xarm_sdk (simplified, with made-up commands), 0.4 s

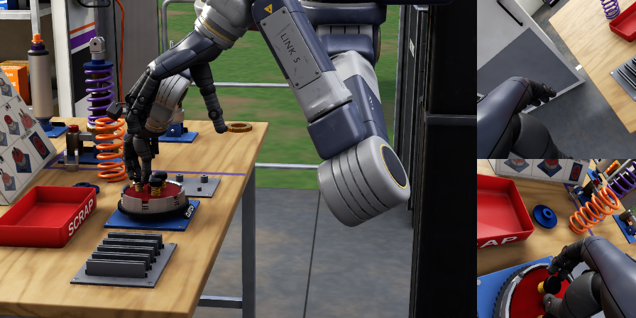R 503 -113 89, 0 -1 -100, 65 -76 1, 25, tips 14 27 123, 24 68 125, 5 67 124, -10 40 61, -22 40 55. L 305 370 328, 0 0 -100, -100 0 0, 96, tips 15 12 123, 21 -106 124, 4 -106 125, -13 -107 122, -28 -104 102. Base. Camera 61 1433 603, 14 -95 -29, -99 -15 -1
right.set_servo_cartesian([503.2, -113.3, 88.8, 179.6, 0.3, 40.8])
right.set_gripper_position(225)
right.move_thumb(13.6, 26.8, 123.2)
right.move_index(23.7, 67.6, 125.2)
right.move_middle(5.3, 66.8, 124.0)
right.move_ring(-9.6, 39.9, 60.5)
right.move_little(-21.6, 39.8, 55.1)
left.set_servo_cartesian([304.6, 369.6, 328.1, 179.9, -0.2, -90.0])
left.set_gripper_position(850)
left.move_thumb(15.0, 12.0, 123.1)
left.move_index(21.1, -105.7, 124.2)
left.move_middle(4.0, -106.2, 125.3)
left.move_ring(-12.5, -106.9, 121.5)
left.move_little(-28.1, -104.4, 102.2)
base.move(0.0, 0.0, 0.0)

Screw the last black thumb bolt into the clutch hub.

right.set_servo_cartesian([502.5, -114.3, 88.6, 180.3, 0.1, 91.6])
right.set_gripper_position(252)
right.move_thumb(14.5, 25.6, 123.4)
right.move_index(23.7, 69.0, 125.2)
right.move_middle(6.3, 68.8, 125.0)
right.move_ring(-9.6, 41.0, 64.8)
right.move_little(-20.6, 38.8, 59.1)
left.set_servo_cartesian([304.7, 369.4, 328.1, 179.9, -0.1, -90.0])
